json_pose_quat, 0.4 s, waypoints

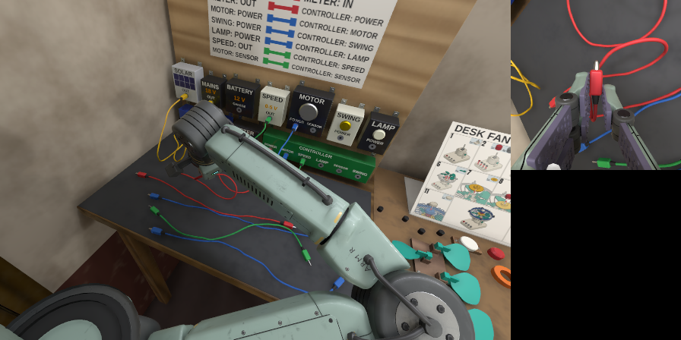R 627 91 105, 44 26 -86, -47 -75 -47, 12. Base. Camera 252 -152 523, 70 22 -68, 36 -93 8
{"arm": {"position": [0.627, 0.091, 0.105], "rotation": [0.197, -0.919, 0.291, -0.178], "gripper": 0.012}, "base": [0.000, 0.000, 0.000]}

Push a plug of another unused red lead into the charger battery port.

{"arm": {"position": [0.727, 0.149, 0.108], "rotation": [0.314, -0.937, 0.079, -0.129], "gripper": 0.000}}
